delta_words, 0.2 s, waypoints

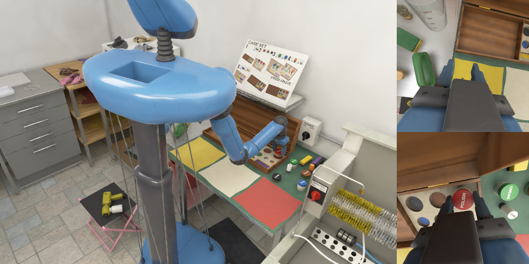R 477 1033 1342, 15 98 13, 67 0 -74, 49. L -7 922 1523, 42 83 37, 67 0 -75, 44. Base. Camera 1949, 0 56 83, 100 0 0

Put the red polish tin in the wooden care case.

R left 1 down 3 near 1 tipaway 0 close 6 L right 0 B500500500
